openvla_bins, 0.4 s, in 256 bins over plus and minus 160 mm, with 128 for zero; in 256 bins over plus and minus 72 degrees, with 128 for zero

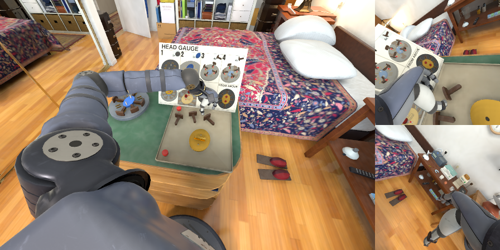R 476 40 304, 0 64 77, 97 -17 15, 96, tips 15 -12 123, 21 106 124, 4 106 125, -13 107 122, -28 104 102. L 99 -73 691, 0 64 77, -82 44 -37, 33, tips 16 -13 124, 15 -80 126, 7 -44 74, -10 -40 66, -22 -39 59. Base. Camera 554, 0 -64 -77

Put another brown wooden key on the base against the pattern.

128 128 128 128 128 128 255 128 128 128 128 128 128 128 128 128 128 128 128 128 128 128 129 132 132 128 128 128 89 128 128 128 128 128 128 128 128 128 128 128 128 128 128 128 128 128 128
